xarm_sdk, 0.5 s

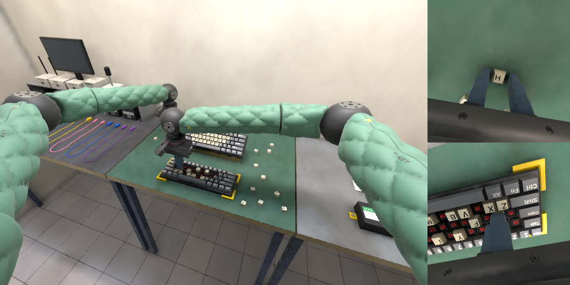R 669 242 43, 0 0 -100, 17 99 0, 0. L 962 373 15, 0 0 -100, 63 78 0, 28. Camera 152 19 572, 79 13 -60, 16 -99 0
right.set_servo_cartesian([668.9, 241.9, 43.0, 179.9, 0.0, 170.3])
right.set_gripper_position(0)
left.set_servo_cartesian([961.6, 373.3, 14.6, 179.9, -0.2, 140.9])
left.set_gripper_position(216)

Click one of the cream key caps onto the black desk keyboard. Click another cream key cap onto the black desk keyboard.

right.set_servo_cartesian([668.8, 241.5, 36.4, 180.0, 0.0, 170.3])
right.set_gripper_position(3)
left.set_servo_cartesian([962.2, 373.6, 14.0, 179.9, -0.1, 140.9])
left.set_gripper_position(0)
